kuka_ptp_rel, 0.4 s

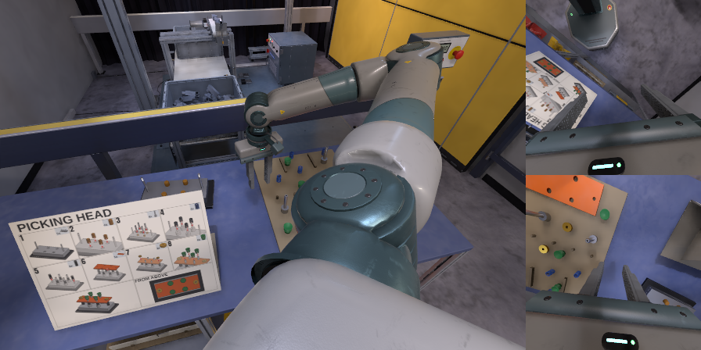R joints 67 97 -86 124 -99 72 -115, 354 -551 150, 1 -1 -100, 60 80 0, 44. L joints 85 35 -63 119 -81 113 -95, 498 154 367, 0 0 -100, 0 100 0, 128. Torso joints 811. Base. Head -62 45. Camera 92 -75 719, 33 -63 -70, -89 -46 0

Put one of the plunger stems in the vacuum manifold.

R: PTP_REL {A1 -0.87, A2 7.83, A3 -7.03, A4 1.91, A5 -2.47, A6 -7.35, A7 -5.12}
L: PTP_REL {A1 0.07, A2 -0.09, A3 0.00, A4 -0.29, A5 0.01, A6 0.07, A7 -0.18}
SET_torso({t1 -1.1})
